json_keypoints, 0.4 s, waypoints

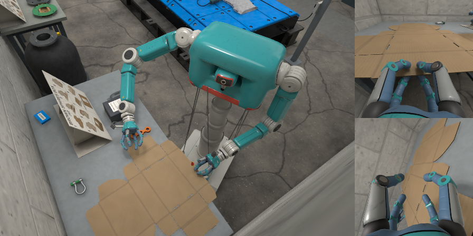R 574 -242 951, 69 69 -22, -39 8 -92, 56, tips 0 -34 123, 34 0 123, 0 35 123, -34 0 123. L 477 84 854, 87 -43 -24, -16 -70 69, 21, tips 0 17 123, 17 0 123, 0 -18 123, -18 0 123. Base. Camera 965 198 1953, -53 -28 -80, -52 85 5
{"right": {"points": [491.8, -325.0, 977.6, 588.8, -245.2, 985.5, 559.5, -238.8, 915.8], "thumb": [0.0, -34.5, 123.3], "index": [34.4, 0.0, 122.9], "middle": [0.0, 34.9, 123.2], "ring": [-34.2, 0.0, 123.2]}, "left": {"points": [372.9, 135.6, 883.3, 473.8, 69.0, 868.7, 480.3, 98.0, 840.1], "thumb": [0.0, 16.7, 123.2], "index": [17.2, 0.0, 123.1], "middle": [0.0, -17.9, 122.7], "ring": [-17.6, 0.0, 123.1]}, "base": [0.0, 0.0, 0.000]}

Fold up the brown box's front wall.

{"right": {"points": [492.1, -325.0, 978.4, 588.9, -244.9, 985.5, 559.5, -239.0, 915.9], "thumb": [0.0, -34.3, 122.5], "index": [34.4, 0.0, 123.2], "middle": [0.0, 35.1, 123.5], "ring": [-34.4, 0.0, 123.2]}, "left": {"points": [376.2, 134.8, 882.6, 477.6, 72.3, 863.0, 482.1, 91.5, 844.0], "thumb": [0.0, 9.4, 123.5], "index": [9.8, 0.0, 123.1], "middle": [0.0, -11.8, 123.0], "ring": [-10.2, 0.0, 123.1]}, "base": [-0.8, 0.0, -0.001]}
